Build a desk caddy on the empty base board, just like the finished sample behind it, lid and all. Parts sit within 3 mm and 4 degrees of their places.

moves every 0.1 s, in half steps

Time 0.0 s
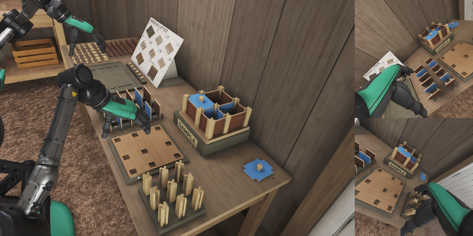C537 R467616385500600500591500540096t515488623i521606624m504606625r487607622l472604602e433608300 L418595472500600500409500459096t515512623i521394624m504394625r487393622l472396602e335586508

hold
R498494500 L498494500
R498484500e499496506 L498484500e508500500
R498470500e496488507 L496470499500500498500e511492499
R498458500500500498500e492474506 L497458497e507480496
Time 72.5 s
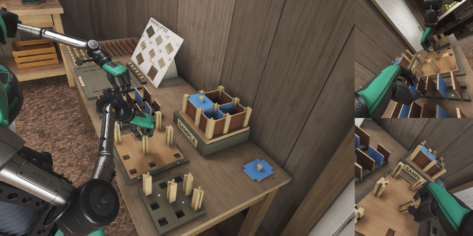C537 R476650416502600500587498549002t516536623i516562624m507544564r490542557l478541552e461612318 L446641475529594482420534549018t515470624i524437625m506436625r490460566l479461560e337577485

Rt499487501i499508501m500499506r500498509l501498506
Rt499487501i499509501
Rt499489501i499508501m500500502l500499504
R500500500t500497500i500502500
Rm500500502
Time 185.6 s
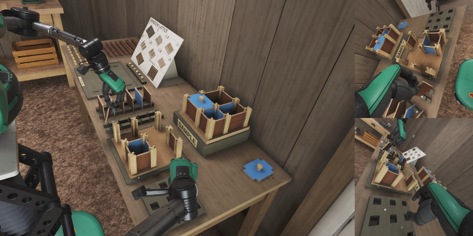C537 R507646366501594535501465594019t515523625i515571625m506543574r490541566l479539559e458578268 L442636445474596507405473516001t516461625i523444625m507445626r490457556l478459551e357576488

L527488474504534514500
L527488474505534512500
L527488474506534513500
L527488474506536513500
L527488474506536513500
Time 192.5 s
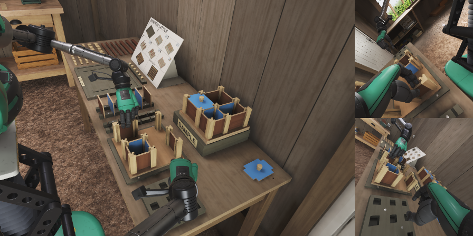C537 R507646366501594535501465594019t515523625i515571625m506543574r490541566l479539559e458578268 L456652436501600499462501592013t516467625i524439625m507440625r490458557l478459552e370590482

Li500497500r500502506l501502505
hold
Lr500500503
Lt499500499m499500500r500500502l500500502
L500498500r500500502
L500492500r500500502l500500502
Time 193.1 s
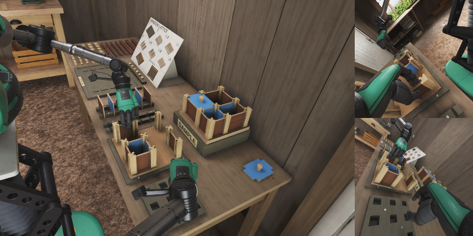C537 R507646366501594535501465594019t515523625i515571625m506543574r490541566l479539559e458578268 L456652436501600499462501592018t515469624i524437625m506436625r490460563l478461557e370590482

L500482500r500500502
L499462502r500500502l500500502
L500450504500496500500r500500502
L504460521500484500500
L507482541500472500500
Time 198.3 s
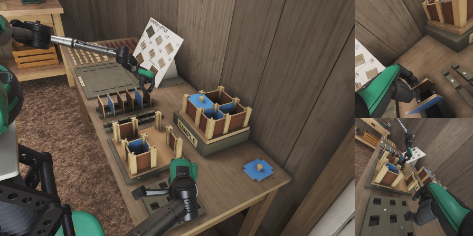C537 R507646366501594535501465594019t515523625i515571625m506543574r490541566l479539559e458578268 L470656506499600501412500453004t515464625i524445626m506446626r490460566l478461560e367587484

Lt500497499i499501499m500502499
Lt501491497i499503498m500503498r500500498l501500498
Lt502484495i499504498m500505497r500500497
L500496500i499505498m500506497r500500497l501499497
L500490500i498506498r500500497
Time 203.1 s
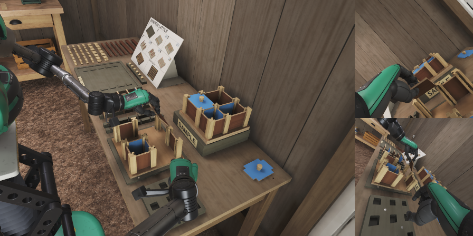C537 R507646365501594535501465594019t515523625i515571625m506543574r490541566l479539559e458578268 L485636435555576534429564470002t515462624i524445625m506446625r490457556l478458551e377607468

L495504504493502496500
L495502504493500496500
L498500503496498500500
L502498504495498504500
L507494504493500512500
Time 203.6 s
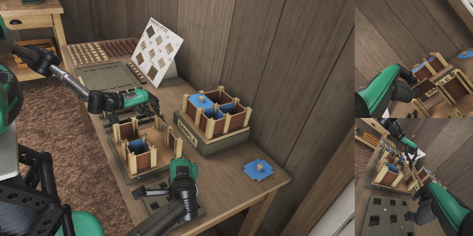C537 R507646365501594535501465594019t515523625i515571625m506543574r490541566l479539559e458578268 L485636436554578531429562466002t515462624i524446625m506446625r490457556l478458551e376607468

L512490507489500519500e518482508
L517488510485500526500e527478509
L521488512482500531500e533476507
L523488513482500536500
L524488514482500536500
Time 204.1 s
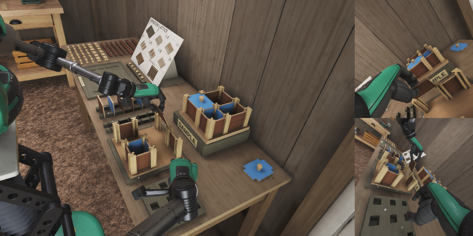C537 R507646366501594535501465594019t515523625i515571625m506543574r490541566l479539559e458578268 L489634439531593519417537459002t515462624i524446625m506446625r490457556l478458551e382602470

L524492514480500535500
L524498514480500535500
L519504511483500529500
L516510509487500523500
L509508505493500512500
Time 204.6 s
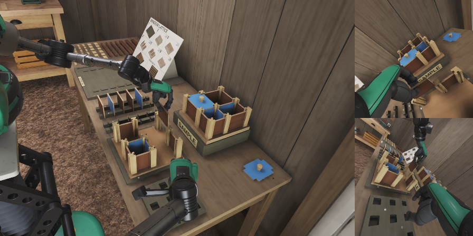C537 R507646366501594535501465594019t515523625i515571625m506543574r490541566l479539559e458578268 L493635441507600505411508455002t515462624i524446625m506446625r490457556l478458551e392598468

hold
hold
hold
hold
L502518501498498503500
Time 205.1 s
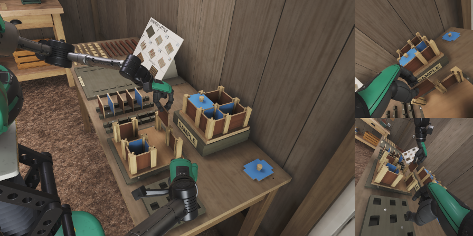C537 R507646365501594535501465594019t515523625i515571625m506543574r490541566l479539559e458578268 L493635441506600505411507455002t515462624i524446625m506446625r490457556l478458551e393597467

L503536502497498505500
L502554501e498510492
L500564500e495514493
L500562500e493516492
L498554499
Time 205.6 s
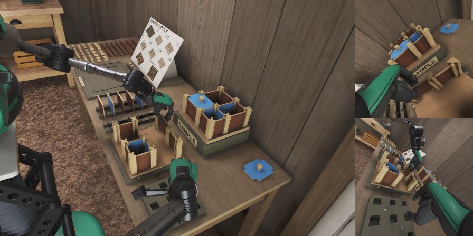C537 R507646366501594535501465594019t515523625i515571625m506543574r490541566l479539559e458579268 L494650441503600504411505454002t515462624i524446625m506446625r490457556l478458551e392601465

L500534500
L500522500t501491497i499505498m499506497
L500510500t500497499i500502499m500502499
Lt500501500i500499500m500499500
Lt500501500i500498500m500498500
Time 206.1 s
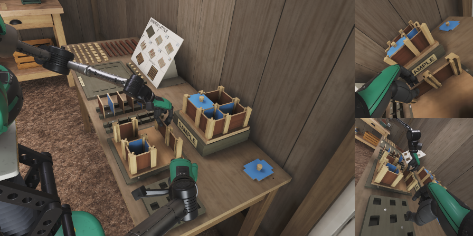C537 R507646365501594535500465594019t515523625i515571625m506543574r490541566l479539559e458578268 L494654441504600504411505454004t515464624i524445625m506445626r490457556l478458551e392602464

Lt500502500i500498500m500498500
Lt500502500i500497500m500498500
Lt500505500i500494500m500493500r500501501l500501501
Li500494500m500493500r500500503l500501504
Lr500501504l500501503
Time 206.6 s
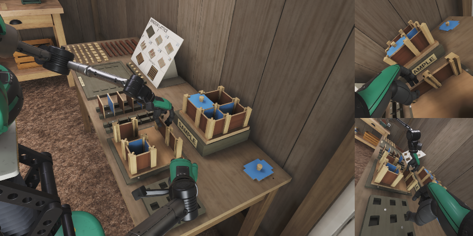C537 R507646366501594535501465594019t515523625i515571625m506543574r490541566l479539559e458578268 L494654441504600504411505454016t514469624i524438625m506438625r490457558l478459554e392602464

Lr500503505l501501505
L500498500r500502506l501501504
L500492500l501501504
L499480502l500500502
L499462502r500500502l500500501
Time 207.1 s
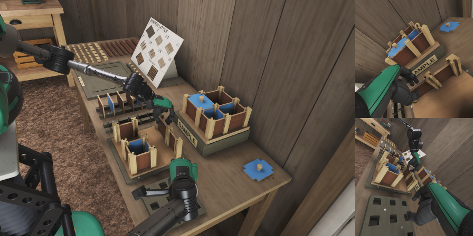C537 R507646366501594535501465594019t515523625i515571625m506543574r490541566l479539559e458578268 L494651441504600504411505454018t515469624i524437625m506437626r490460565l478461559e392602464

L497448505l500500501
L487452523499500502500
L474464545
L460484569e452482544
L451500585497498501500e436480547
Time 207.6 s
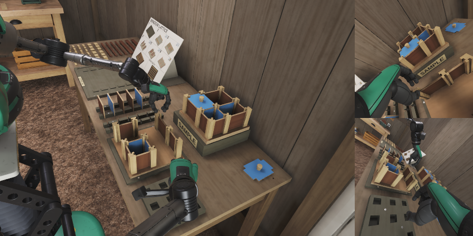C537 R507646365501594535501465594019t515523625i515571625m506543574r490541566l479539559e458578268 L488643452503600503411504454018t515469624i524437625m506437626r490460566l478461560e387598471

L445508593
L445510593498500503500
L445512593
L447510592499500502500
L446510594499500502500
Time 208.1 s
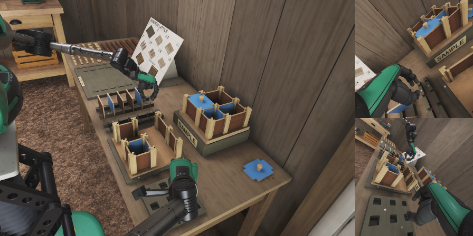C537 R507646365501594535501465594019t515523625i515571625m506543574r490541566l479539559e458578268 L474646476501600502411502454018t515469624i524437625m506437626r490460566l478461560e369593480

L446510594
L448510590498500503500e450470520
L451510585e456470516
L458510573499498502500
L465510556
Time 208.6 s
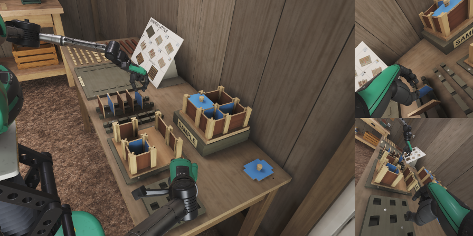C537 R507646366501594535501465594019t515523625i515571625m506543574r490541566l479539559e458578268 L461648498499600500412500453018t515469624i524437625m506437626r490460566l478461560e356587485

L481512533
L494512510
hold
L501502498
hold
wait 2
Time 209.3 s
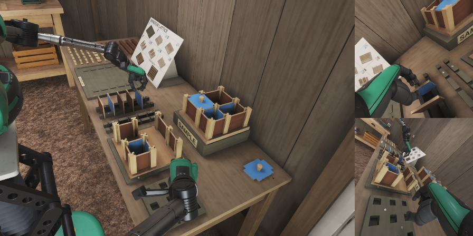C537 R507646366501594535501465594019t515523625i515571625m506543574r490541566l479539559e458578268 L460650500499600500412500453018t515469624i524437625m506437626r490460566l478461560e355586485

L501510503
L500522504
L499528502500498500500
L500524500
L500518500
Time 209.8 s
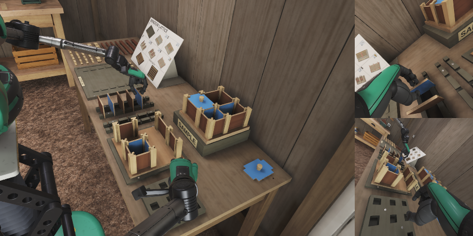C537 R507646366501594535501465594019t515523625i515571625m506543574r490541566l479539559e458578268 L460655501499600500412500452018t515469624i524437625m506437626r490460566l478461560e356588484

L500510500
L500504500
hold
Lt500499500i500502500m500503499
Lt500496500i500505500m500506499
Lm500505500
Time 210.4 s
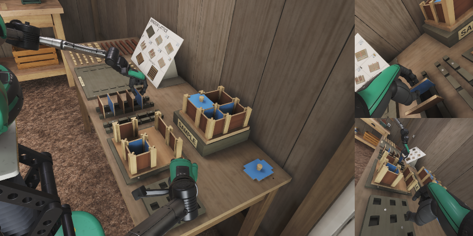C537 R507646366501594535501465594019t515523625i515571625m506543574r490541566l479539559e458578268 L460656501499600501412500452014t515468624i524439625m506439625r490460566l478461560e356589484

Li500505500m500504500
Lt500497500i500505500m500504500
Lt500497500i500505500m500505500
Lt500497500i500505500m500504500
Lt500501500i500502500m500505500
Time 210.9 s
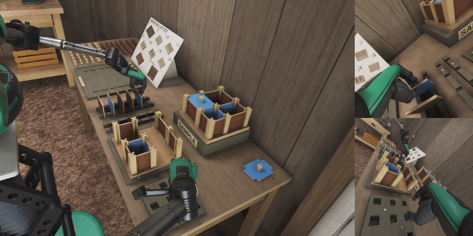C537 R507646366501594535501465594019t515523625i515571625m506543574r490541566l479539559e458578268 L460656501499600501412500452004t515465624i524446626m506446625r490460566l478461560e356589484

Lt501495499i499502499m500501499
Lt501489497i498504498m500503498r500500497l501500498
Lt502484495i498506498m500504497
L500494500i499506497r500500497l501500497
L500486500i499508497m499507497r500500497l501500497
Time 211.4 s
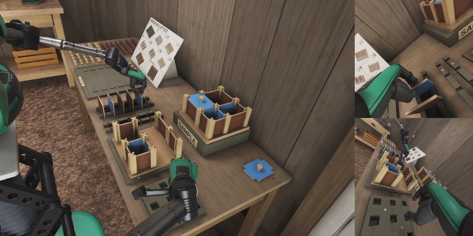C537 R507646366501594535501465594019t515523625i515571625m506543574r490541566l479539559e458578268 L460656501499600501412500452002t515463624i524446626m507446625r490460563l479461557e356589484

L500474500r500500497
L500464500500502500500r500500497l500500498
L504454493498510503500t501486495r500500497l500500498
L507450483496520507500
L516452463496530511500r500499498l500499498
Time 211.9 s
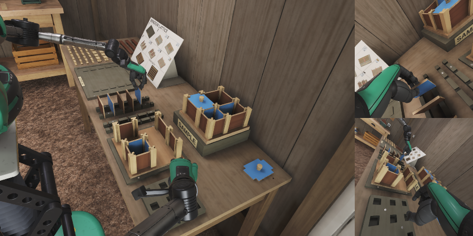C537 R507646366501594535501465594019t515523625i515571625m506543574r490541566l479539559e458578268 L460647499497600499409497458001t515463624i524447625m506446625r490460559l479461554e356585485

L524458447497534514500
L529468434497536514500
L532476428497536514500r499499498l500499499
L533482427498536515500e554498494
L533482427499536513500
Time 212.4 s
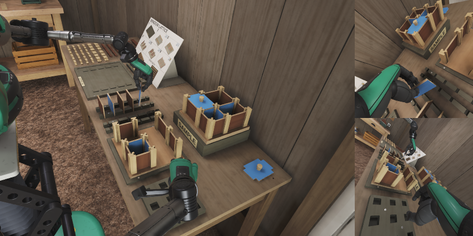C537 R507646366501594535501465594019t515523625i515571625m506543574r490541566l479539559e458578268 L467639483484599500402484489001t515463624i524447625m506446625r490459557l478459552e367585484

L530482427499536513500m500507496r500498499l500499499
L529484425501536514500
L531484426501536514500
L531484426501536514500
L532484424504534514500
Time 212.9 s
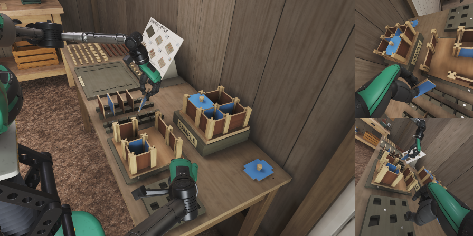C537 R507646366501594535501465594019t515523625i515571625m506543574r490541566l479539559e458578268 L475635464473596508406472520001t515463624i524447625m507446625r490457556l478458551e383585480

L530482423506534513500
L530482423506536513500
L529484425506536513500
L529484425506536513500
L529484425507536511500
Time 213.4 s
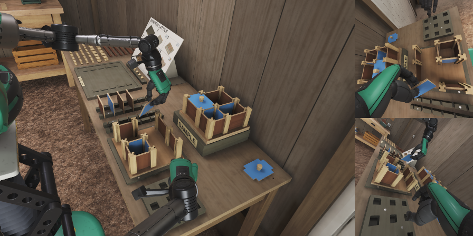C537 R507646366501594535501465594019t515523625i515571625m506543574r490541566l479539559e458578268 L482631445466591523421459546001t515463624i524447625m507446625r490457556l478458551e401583470

L530482423508536509500e567476448
L529484422510536510500
L529484422510536510500
L526486423511534509500
L526496427509532508500
